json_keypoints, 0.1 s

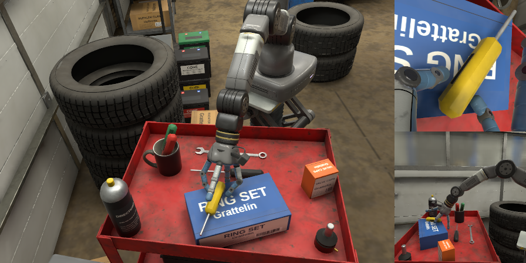R 220 -587 879, 21 -55 -80, -93 -36 0, 37, tips 0 -25 123, 87 0 116, 0 25 123, -88 0 115. Camera 566 -969 1545, -54 52 -66, 74 67 -8
{"arm": {"points": [194.0, -520.2, 976.0, 246.1, -576.4, 879.4, 193.3, -597.0, 879.5], "thumb": [0.0, -24.8, 122.9], "index": [86.7, 0.0, 116.4], "middle": [0.0, 25.3, 122.7], "ring": [-88.0, 0.0, 114.8]}}

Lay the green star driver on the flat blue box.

{"arm": {"points": [193.3, -518.4, 982.5, 246.5, -574.6, 886.2, 191.3, -595.8, 886.3], "thumb": [0.0, -26.5, 123.0], "index": [95.2, 0.0, 109.7], "middle": [0.0, 27.2, 122.7], "ring": [-94.9, 0.0, 109.3]}}
